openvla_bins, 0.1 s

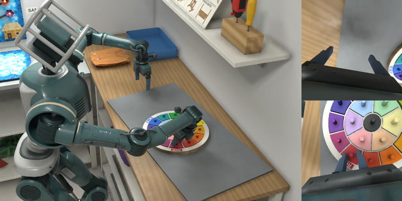R 117 185 1779, -27 61 75, 74 -37 57, 28. L -44 -94 2109, 0 83 55, 48 49 -73, 110. Base. Camera 1179, 1 -84 -55

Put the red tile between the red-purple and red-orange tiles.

128 126 127 128 128 128 66 128 128 128 128 128 128 255 128 128 128
